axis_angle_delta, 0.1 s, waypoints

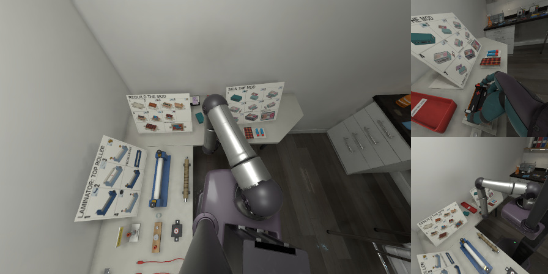R 507 116 868, 75 16 -64, 19 -98 -1, 51, tips 15 3 125, 15 93 126, 6 45 63, -10 42 56, -22 42 51. Base. Camera 5 165 1773, 45 7 -89, 16 -99 0

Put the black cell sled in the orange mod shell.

position: 0.1 0.2 -0.3; rotation: -0.66 -0.13 -0.74 0.6; gripper: 3.7; thumb: 0.0 1.0 0.0; index: 0.1 -1.1 0.1; middle: 0.0 0.0 0.0; ring: 0.0 -0.1 0.1; little: 0.0 0.0 0.0
base: 0.0 0.0 0.0
